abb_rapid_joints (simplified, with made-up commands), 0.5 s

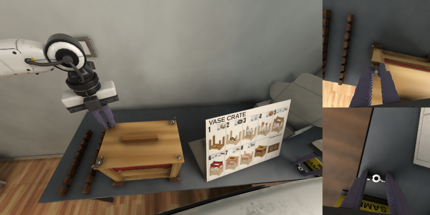R joints 109 117 -127 80 84 -69 -121, 155 -694 14, 0 0 -100, 100 -3 0, 38. L joints 108 35 -101 106 -76 85 -98, 425 125 238, 0 0 -100, 21 -98 0, 15. Torso joints 390. Base. Head -12 46. Camera 149 -17 580, 68 -15 -72, -21 -98 0
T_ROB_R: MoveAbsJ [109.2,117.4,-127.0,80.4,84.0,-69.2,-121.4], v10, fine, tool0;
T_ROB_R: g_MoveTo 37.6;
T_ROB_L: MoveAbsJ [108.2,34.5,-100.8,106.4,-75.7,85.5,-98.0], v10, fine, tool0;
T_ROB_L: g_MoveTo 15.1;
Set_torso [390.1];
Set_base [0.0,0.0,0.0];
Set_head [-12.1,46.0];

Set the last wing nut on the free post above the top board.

T_ROB_R: MoveAbsJ [106.4,120.5,-115.5,88.7,82.1,-78.7,-118.9], v150, fine, tool0;
T_ROB_R: g_MoveTo 0.1;
T_ROB_L: MoveAbsJ [108.1,34.6,-100.8,106.4,-75.7,85.5,-99.1], v10, fine, tool0;
T_ROB_L: g_MoveTo 34.1;
